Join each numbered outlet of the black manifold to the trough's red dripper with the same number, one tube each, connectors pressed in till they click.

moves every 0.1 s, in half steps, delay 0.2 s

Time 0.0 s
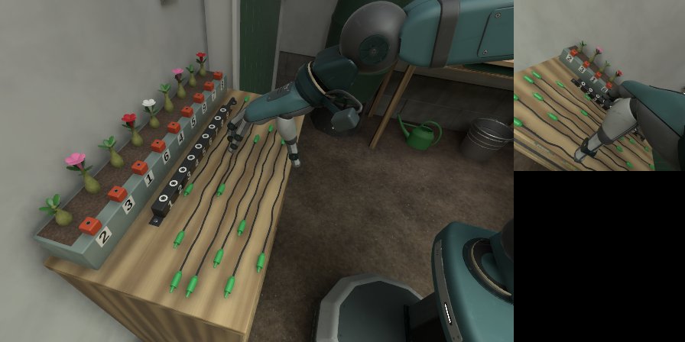C546 R503578339500600499405500530096t515488623i521606624m504606625e616510310

hold
Rm500498500
Ri498500500m500481499
Ri496500500m500456485
Ri495500500m501444462
Ri496500500m502457456
Rm502480467
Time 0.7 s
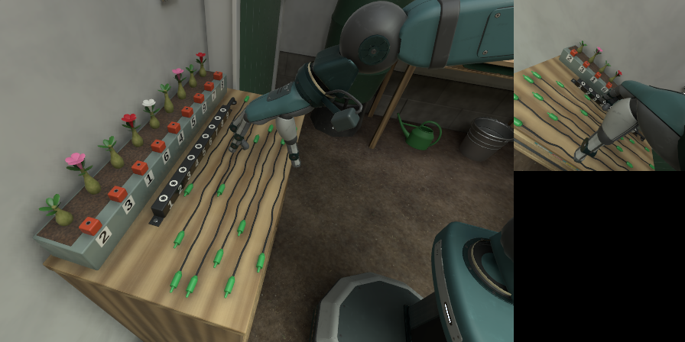C546 R503578339500600499405500530081t515488623i518606624m504564611e616510310

hold
Rm501498493
Rm500500495
R500496500
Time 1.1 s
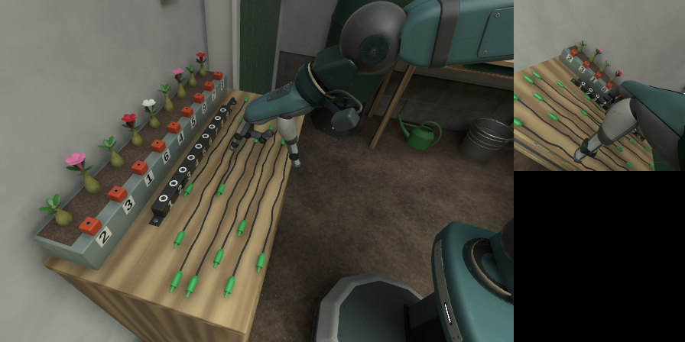C546 R503578339500600499405500530071t515488623i516605624m506544578e616510310

R500488500e500488500
R500476500e500474500
R500464500e500462500
R500456500e500458500
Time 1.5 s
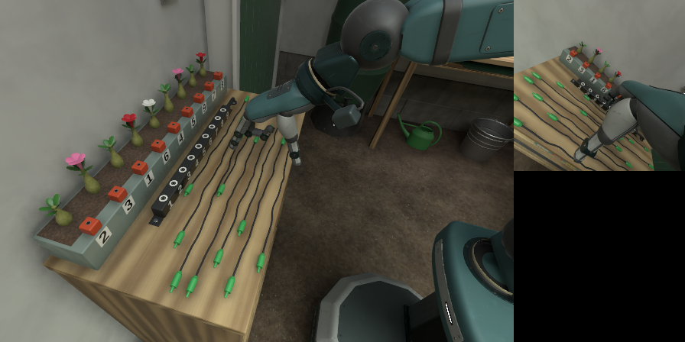C546 R503576339500600499405500530072t515488623i516605624m506544574e616507310

R500446500e502456500
R500446500e502456500
R500452500e500456500
R500458500e500456500
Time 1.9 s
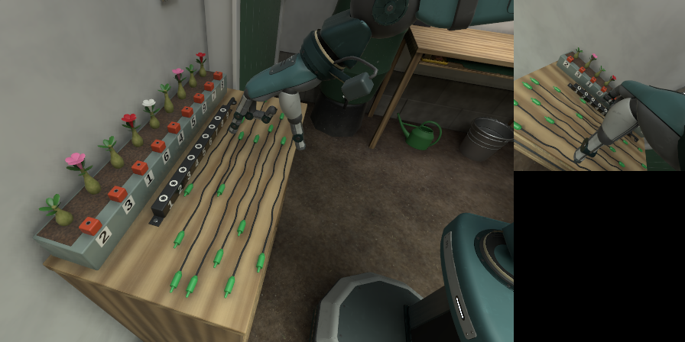C546 R504565339500600499405500530072t515488623i516605624m506544574e616498310

R500458500e500456500
R500456500e500456500
R500454500e500456500
R500456500e500456500
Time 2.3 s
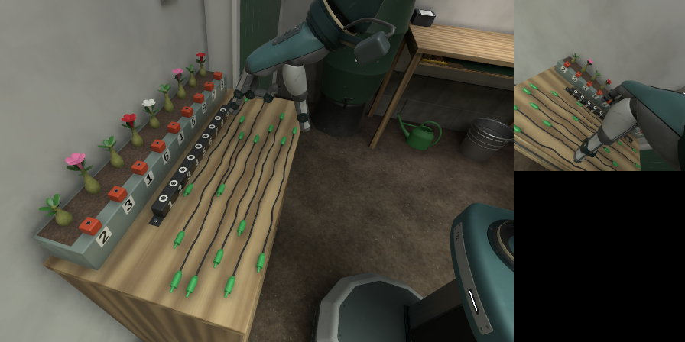C546 R504556339500600499405500530072t515488623i516605624m506544574e616489310

R500458500e500456500
R500458500e500456500
R500458502e500456500
R500456502e500456500
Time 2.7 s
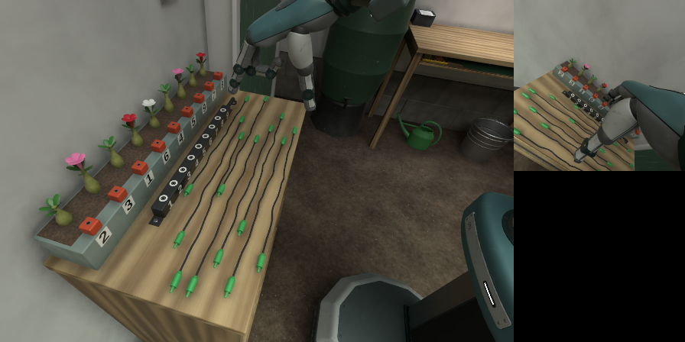C546 R504547339500600499405500530072t515488623i516605624m506544574e616480310

R500456500e500456500
R500456500e500456500
R500460500e500456500
R500470500e498458500
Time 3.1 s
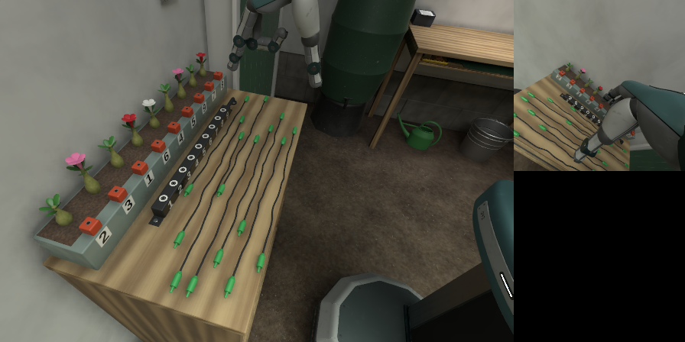C546 R504538339500600499405500530072t515488623i516605624m506544574e616471310

R500482500e498470500
R500492500
hold
hold
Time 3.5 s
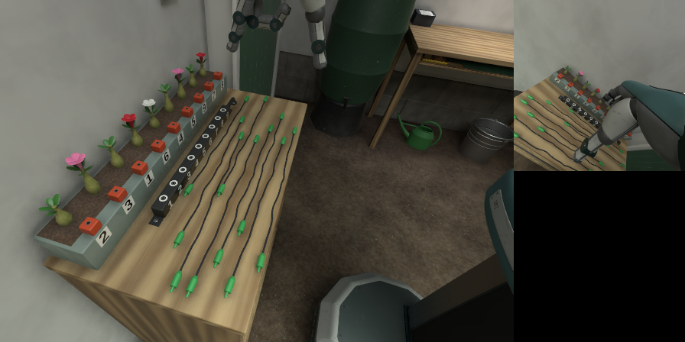C546 R503533339500600499405500530072t515488623i516605624m506544574e616464310

hold
hold
R504532466493504506500t500508501i500487501
R510566432486506510500t500512501i500483499
R512582415482508513500t500514501i500485497
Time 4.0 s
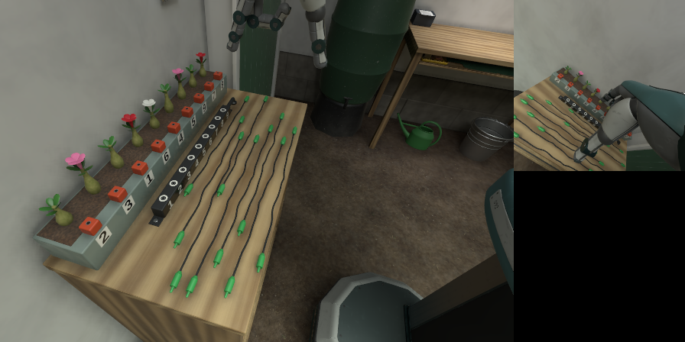C546 R503534339499600499405500530071t515488623i516605624m506544574e616464309

R512582413482508513500t500511497i500486485
R512582413480506511500t500511491i500488484
R512580413480506509500t501513483i501490487
R511582411480504509500t500510485i501491495
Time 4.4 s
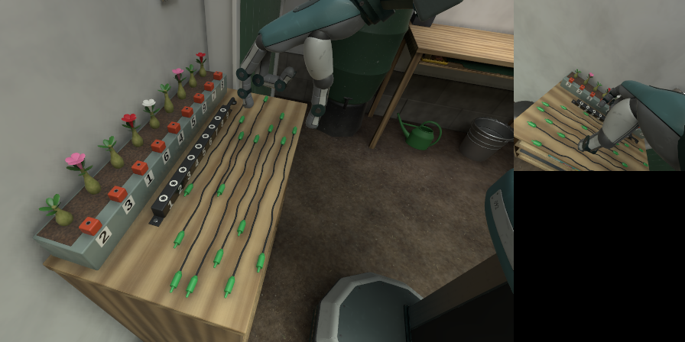C546 R506551322491599487407496535044t515504623i516582617m506544574e618464308

R511582411480504509500t500511490i501490499
R510582413478504510500t501511496
R512582413477504508500t501510499
R511582411477502506500t501505499i501497499
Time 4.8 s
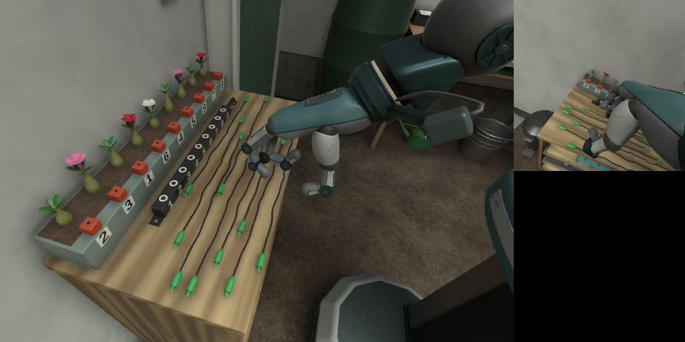C546 R508568304484595473408495539024t516518607i517570608m506544574e611465307

R511582411477502506500t500508497i502489495m500500498
R512584413475502506500t500501500i500498500m500499500
R511578419477502506500t500501500m500500501
R506548447484500504500t500500501i499502502m500500501
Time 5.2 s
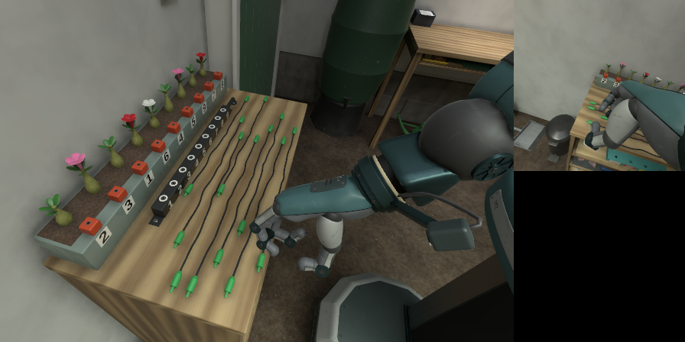C546 R510585285479588458409498542010t517528605i518562605m506544573e596469303

R503518477t501509496i502491496m500500498
Rt501501500i500501500m500500499
Rm500500501
hold
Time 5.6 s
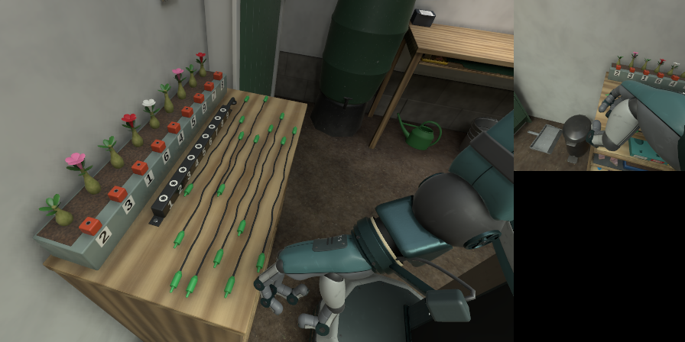C546 R511593276477584451409500542005t517532604i519560605m506543573e589472300

Rm500500501 B500500494
B500500484
B500500471
R500500502 B500500460
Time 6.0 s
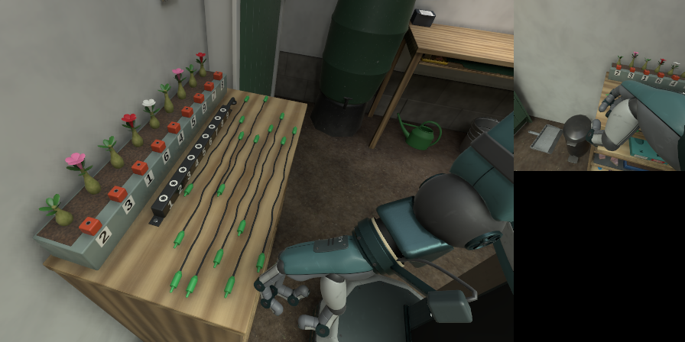C546 R511593277476584451410500543010t518529606i518565607m506543575e589472301

R500500502 B500500450
B500500441
R499498502 B500500433
B500500426
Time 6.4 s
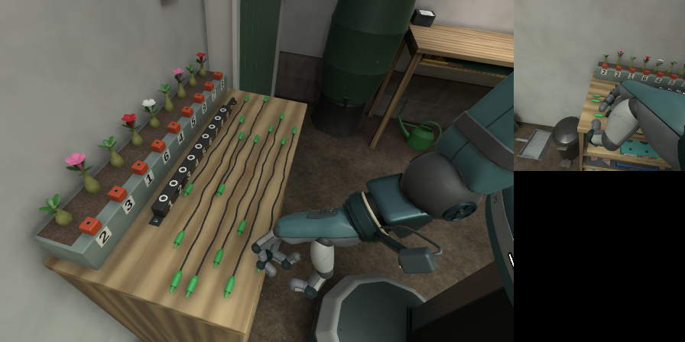C546 R509593293470584454416500554010t518529606i518565607m506543574e589472308

R500500502 B500500422
B500500419
B500500419
B500500419
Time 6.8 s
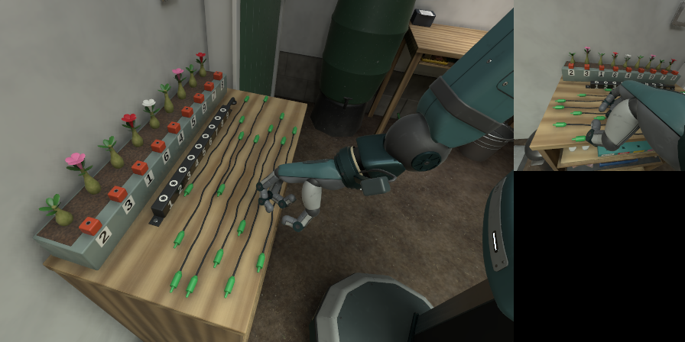C546 R510593322461584462429500571010t518529606i518565607m506543574e592472319

B500500422
B500500426
B500500432
B500500439
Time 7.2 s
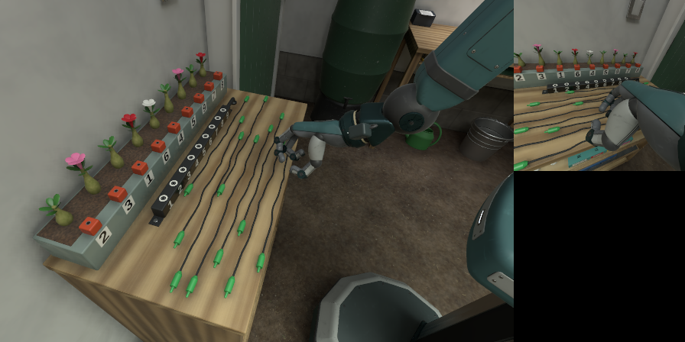C546 R518593351453584472448500585010t518529606i518565607m506543574e597472329

B500500449
B500500459
B500500470
R500500498 B500500481
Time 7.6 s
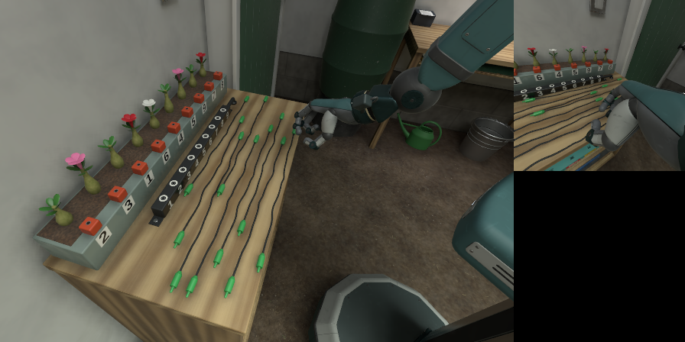C546 R528593371449584480463500593010t518529606i518565607m506543574e602472336

B502500494
B510500511
B524501531
R497500503 B539502549
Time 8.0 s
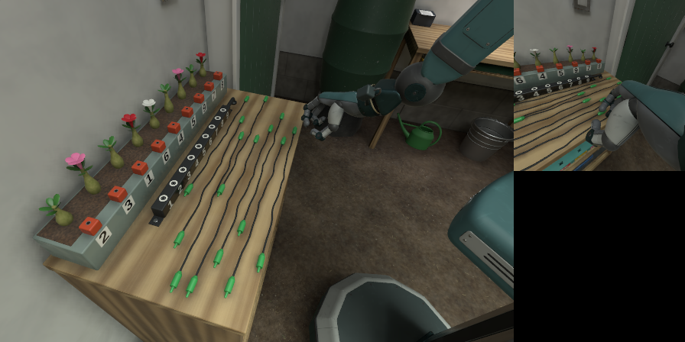C546 R531593376448584482467500594010t518529606i518565607m506543574e602472338

R496502501 B548502557
B549502557
R500500498 B542502551
B530501537
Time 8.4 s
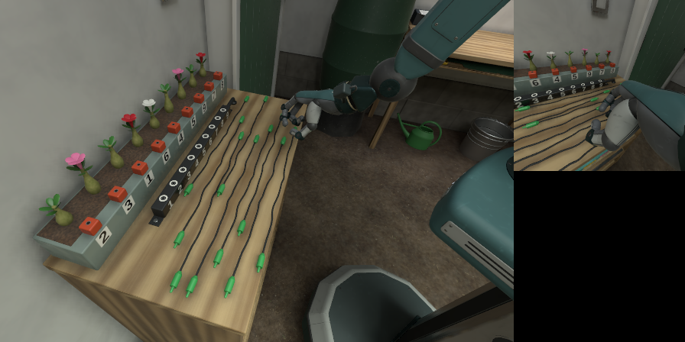C546 R513593375451584475454500589010t518529606i518565607m506543574e588472347

B513500516
R504498501
hold
hold
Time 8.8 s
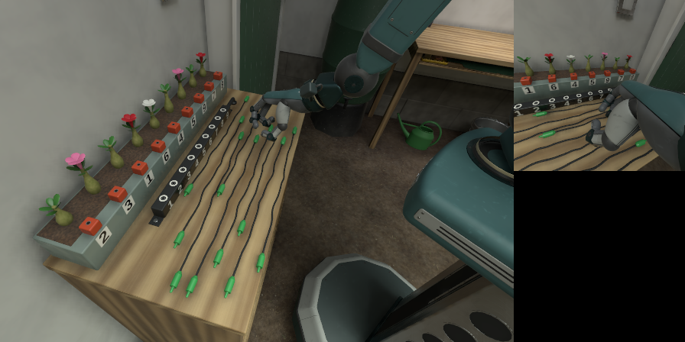C546 R502594372454584471446500584010t518529606i518565607m506543574e581472350

hold
hold
hold
hold
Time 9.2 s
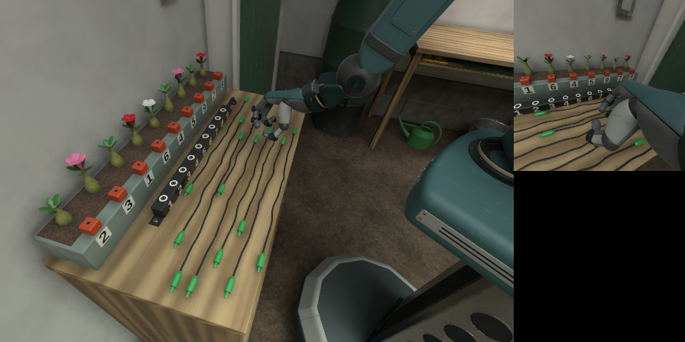C546 R503593372454584471447500585010t518529606i518565607m506543574e581472350

hold
R492506461500490500500
R487514421500480500500
R483522403500476500500
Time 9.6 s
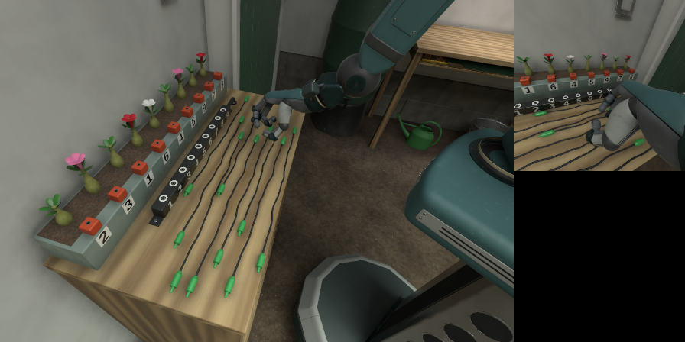C546 R503593372454584471446500584010t518529606i518565607m506543574e581472349

R482528401500476500500
R483536403498476500500
R483544405498478500500
R483548412500478500500
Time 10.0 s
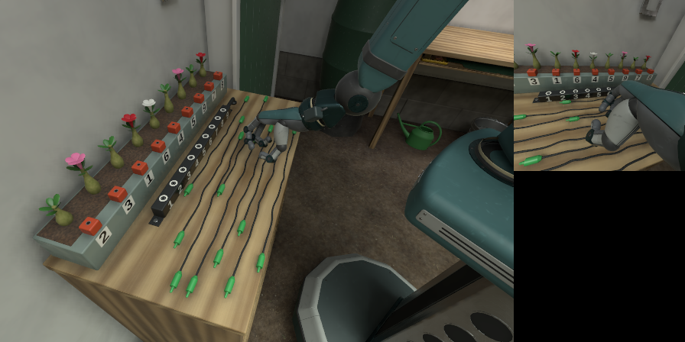C546 R500598352460584464433499574010t518529606i518565607m506543574e573475344

R484552419500480500500
R488556443500486500500
R494554466
R498534484498498500500
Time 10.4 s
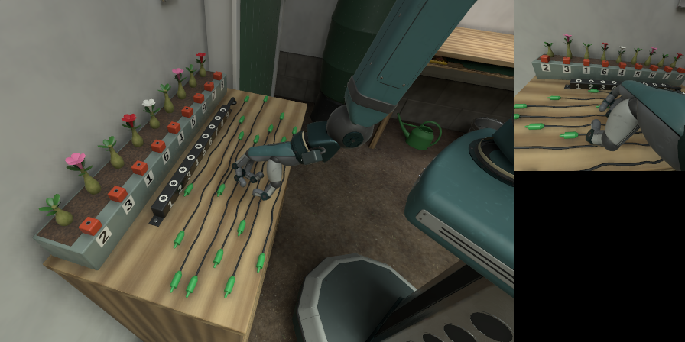C546 R497609335465584458423500563010t518529606i518565607m506543574e561483339

R501512494
R501500498500500500500
hold
R500502498
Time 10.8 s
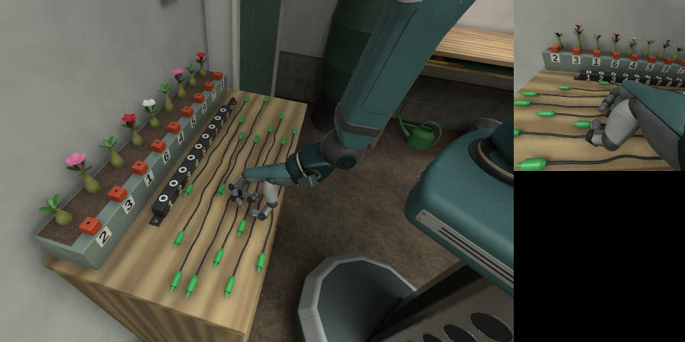C546 R496615332466584457421500562010t518529606i518565607m506543574e557487339

R498514490500498500500t500504499i501497499m500500499
R496528483500496500500t500501500i500500501m500501500
R497534486500496500500t500505498i501495498m500500498
R499530494t499499501i499500501m500500501
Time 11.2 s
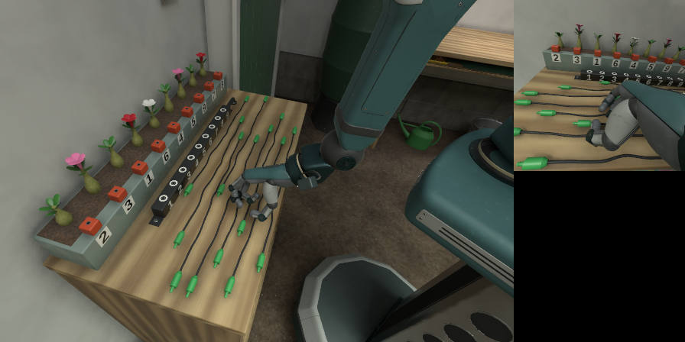C546 R496617331467584457421500561008t518530606i518564607m506543574e555489338

R502518500t500504499i500495498m500500499
Rt499499501i499501501m500500501
Rt500499501
Rt500502501i500497501
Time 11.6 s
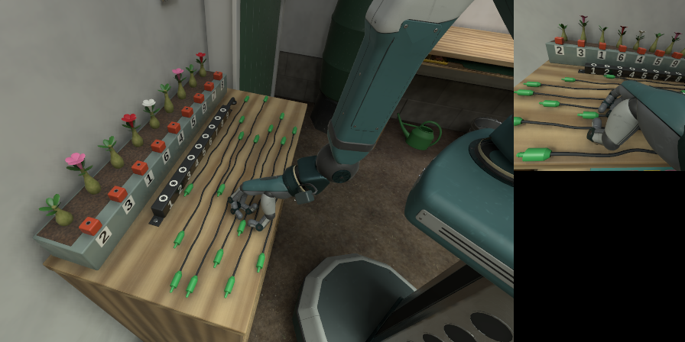C546 R496622330467584456420500560005t518532605i518561607m506544573e551493337

Rt500503501
Rt500504500
Rt500504500i501495500
Ri501495500
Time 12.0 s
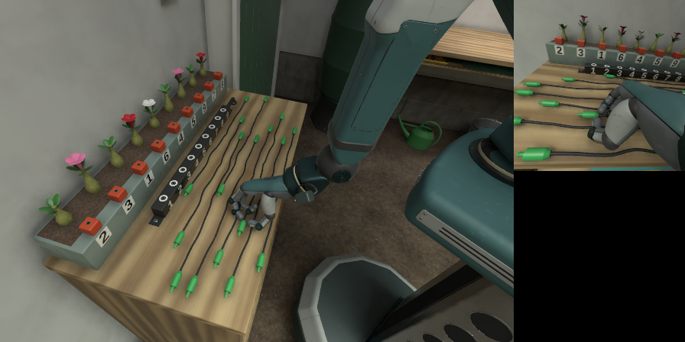C546 R496622330467584456420500560002t518534606i518559608m506543574e551493337

hold
Rt500498499i500499499
Rt500504497i501494497m500500499
Rt501510494i502489493m500500497
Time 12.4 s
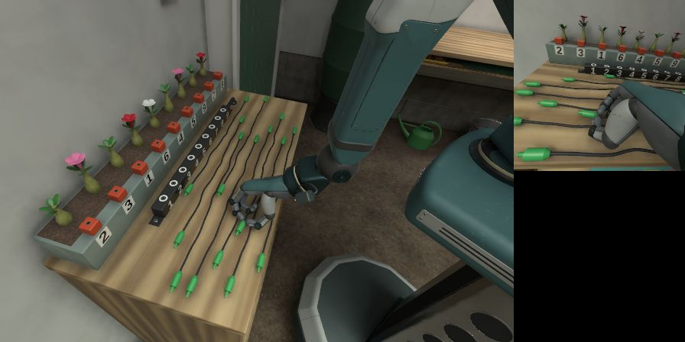C546 R496622330467584456420500560000t518536607i519556608m506543574e552493337

Rt501514493i502486492
Rm500500497
Rt501508496i501493496m500500497
Rt500504498i500496498m500500497
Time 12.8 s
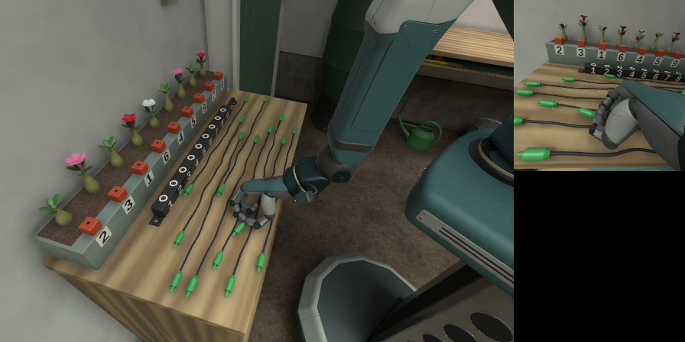C546 R496622330467584456420500560000t519538605i521552606m506544571e551493337

Rt499505498i499495498m500500497
Rt499505498m500500497
Rm500500497
Rt500506497i501494497m500500497
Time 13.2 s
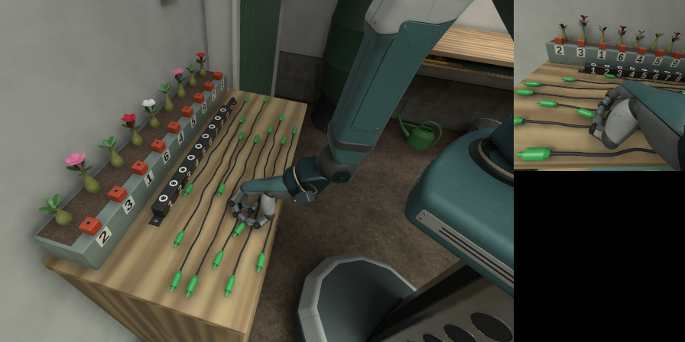C546 R496622330467584456420500560000t518538606i519552607m506544567e551493337

Rm500500497
Rm500501498
Rm500501498
hold
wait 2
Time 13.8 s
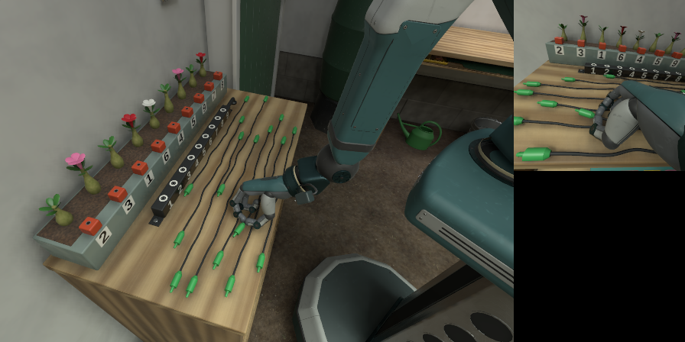C546 R496622330467584456420500560000t518538606i520552607m506545563e551493337

hold
hold
hold
hold
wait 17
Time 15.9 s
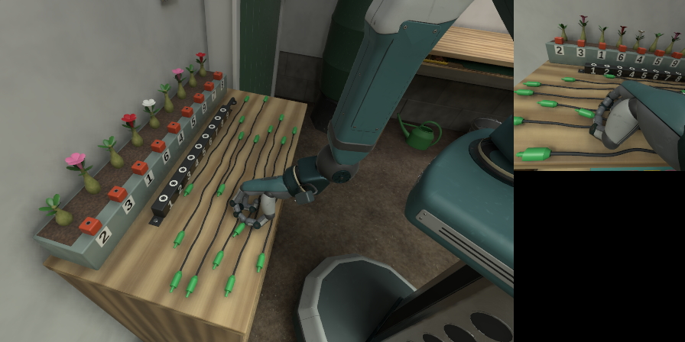C546 R496622330467584456420500560000t518538606i520552607m506545563e551493337

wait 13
R500474500
R499446504504498499500
R492430518519488502500
R482432537535476502500
R475442549549466500500
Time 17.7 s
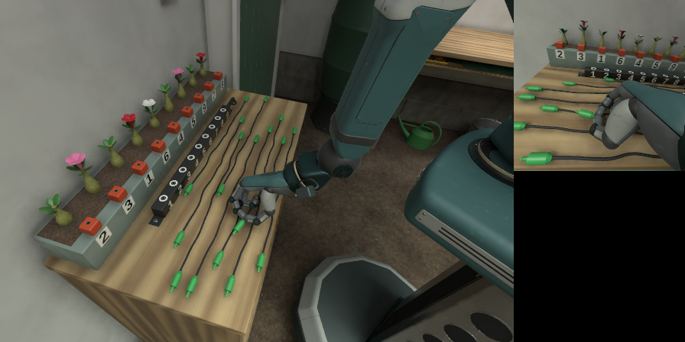C546 R496615330468585458419499559000t518538606i520552607m506545563e559485338

R474452554555462499500
R476458553555462497500t500508496i501493496
R474464554555462497500t500509495i501491495
R476468555557460496500t501511494i502490494
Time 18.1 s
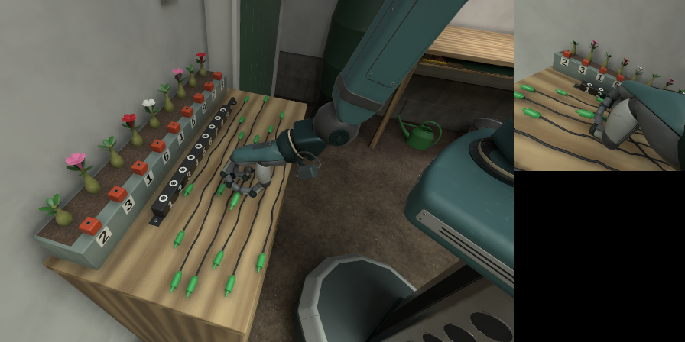C546 R491604341475595483408482534000t518538606i520552607m506545563e568479341

R476474555557460496500t501512493i501489493
R476480555556462494500t501514492i502488492
R476484555556462494500i503487491
R476488555556462494500
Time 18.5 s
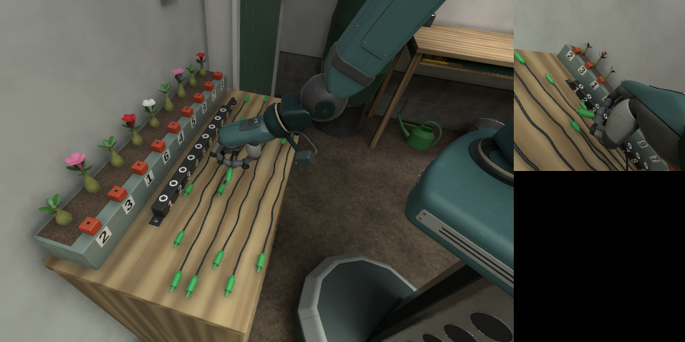C546 R486598353478596516403478498000t518538606i519552608m506545563e570477343

R470490553556462494500
R444494549554462493500
R416498543550464492500
R408510535540470494500
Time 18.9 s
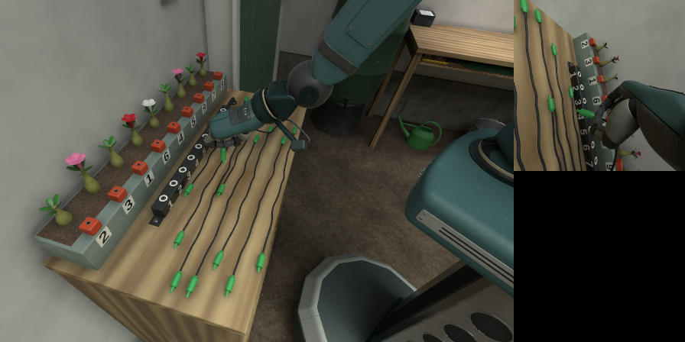C546 R479595366473585546407490464000t518539606i519552607m506545563e567479346

R416520527530478497500
R438530517516488498500
R457534510
R479522505
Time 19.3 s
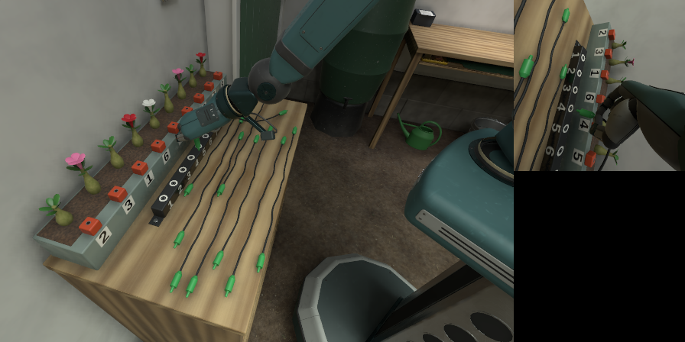C546 R461597373465572560416505446000t518539606i519552607m506545563e556489348

hold
hold
hold
hold
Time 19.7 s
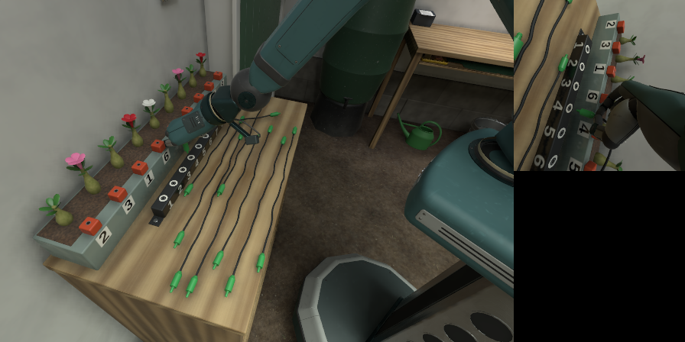C546 R457601374465571561416506446000t518539606i519552607m506545563e554492349

R507502496504498507500
R515504492509494512500
R517508492512494514500
R513510493512494514500
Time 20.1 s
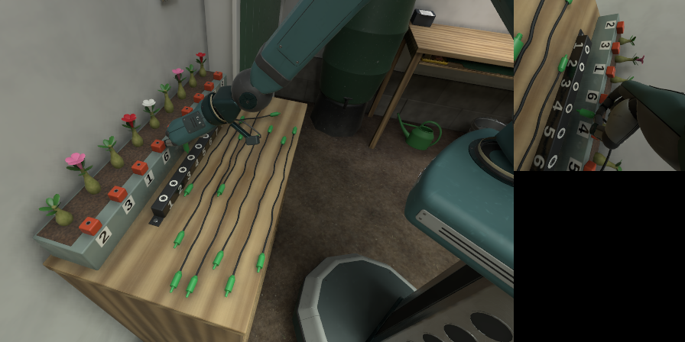C546 R458601374462569562417504445000t518539606i519552607m506545563e554492349

R507510496
R504508499
R502508500
R500508500
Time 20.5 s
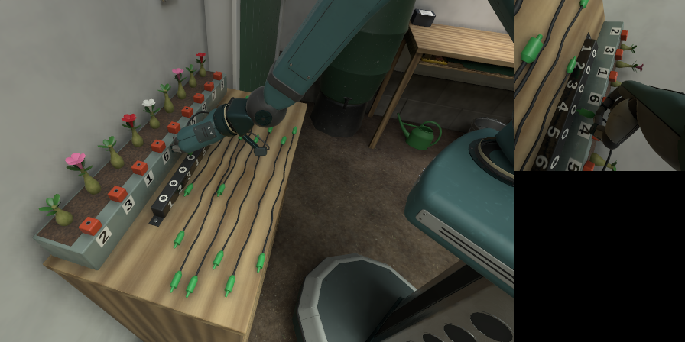C546 R459602372455562564419501442000t518539606i519552607m506545563e553493348

R500508500
R500510500
R500512500t501513493i502488493
R500512500500500500500t501511494i502490494
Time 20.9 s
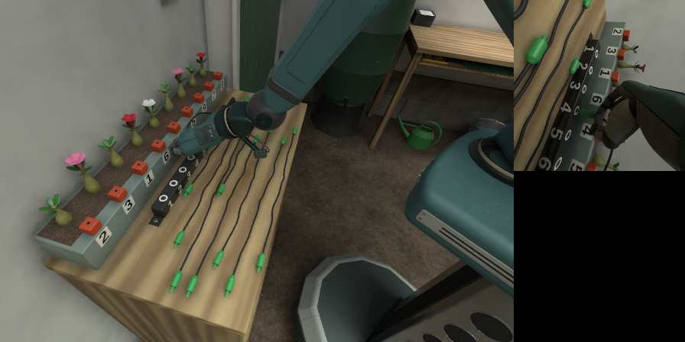C546 R460604372455562564419501442000t518539606i519552607m506545563e552494349

R500512502t501512493i502489493
Rt501514492i502487492
Ri503487491
hold
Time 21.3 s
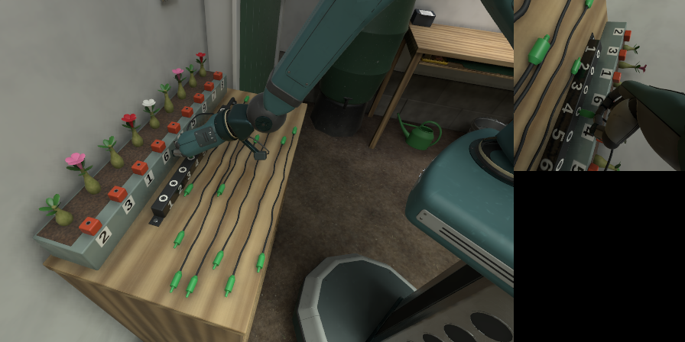C546 R459605372455562564419501442000t518539606i520552608m506545563e551494349

hold
R500514500
R500520500
R502524501
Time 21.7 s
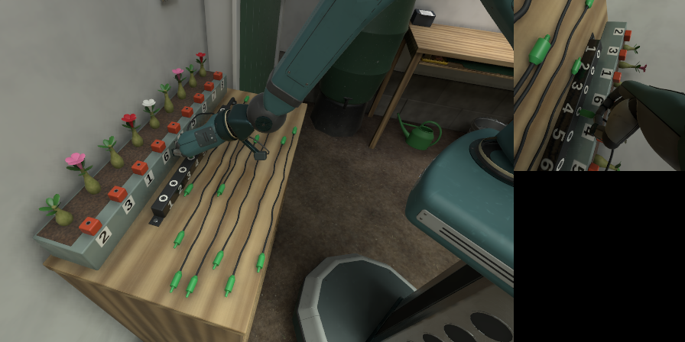C546 R459605372455562564419501442000t518539606i519552607m506545563e551494349

R502526501t502514492i503487492
R501526504
hold
hold
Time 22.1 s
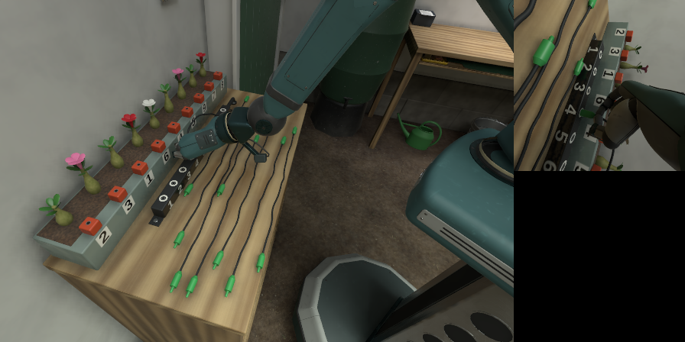C546 R459606372455562564419501442000t518539606i519552607m506545563e550495349

R500510502t501512493i502489493m500500501
R500502500500500500500t501505497i501497497m500499505
R500500500t500496500i499507500m500499510
Rt499493500i498510500m500500508
